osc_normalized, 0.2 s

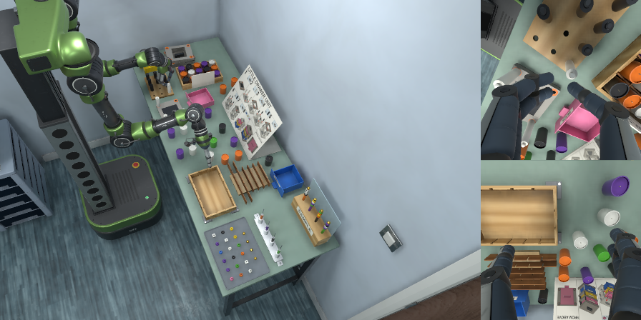R 459 -385 179, 0 0 -100, -9 100 0, 126, tips 0 -75 146, 12 74 147, -12 74 147. L 452 177 121, -2 0 -100, 87 50 -2, 19, tips 0 18 144, 12 -18 146, -12 -18 146. Base. Camera 140 -1304 1669, 27 46 -84, 91 -40 7

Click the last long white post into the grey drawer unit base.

[0.000, 0.000, 0.000, 0.000, 0.000, 0.000, -1.00, 0.000, 0.000, 0.000, 0.000, 0.000, 0.000, 0.000, 0.000, 0.000, 0.028, 0.031, -0.059, 0.000, 0.000, 0.000, 0.62, 0.000, 0.000, 0.000, 0.000, 0.000, 0.000, 0.000, 0.000, 0.000, 0.000, 0.000, 0.000]
